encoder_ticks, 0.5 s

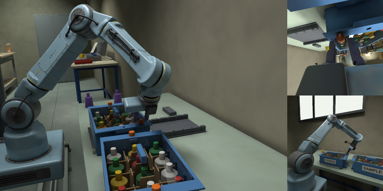R joints 9 38 -40 98 12 101 -8, 477 -208 125, -1 53 -85, -100 0 1, 28. Torso joints 451. Base. Camera 251 -959 401, 28 93 -25, 95 -30 -4
2156,2477,1588,3163,2185,3200,1960,28,451,0,0,2048

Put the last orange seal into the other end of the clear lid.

1828,2431,1370,3293,2195,2738,2288,28,451,0,0,2048
